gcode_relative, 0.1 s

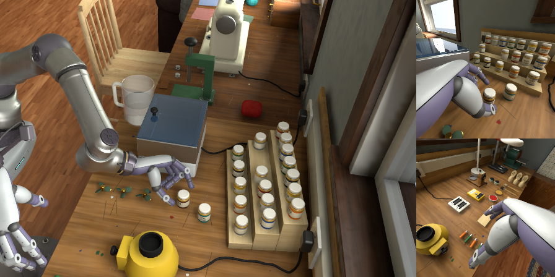R 508 -303 220, 28 28 -92, 40 -90 -15, 106, tips 16 -12 136, 28 115 137, 5 116 138, -18 116 134. L 689 21 46, 67 -19 -72, -42 -89 -16, 28, tips 17 -16 137, 26 -85 138, 5 -36 99, -11 -31 88. Camera 901 -692 907, -15 73 -66, 96 26 7

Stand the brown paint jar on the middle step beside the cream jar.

T2 G91 G1 X0.9 Y0.2 Z-1.8 A0.0 B0.0 C0.0 S18.5
T2 M100 (thumb) 0.0 -3.8 -0.5
T2 M100 (index) -0.5 2.8 -0.5
T2 M100 (middle) 0.0 0.4 -2.5
T2 M100 (ring) 0.0 0.5 -1.2
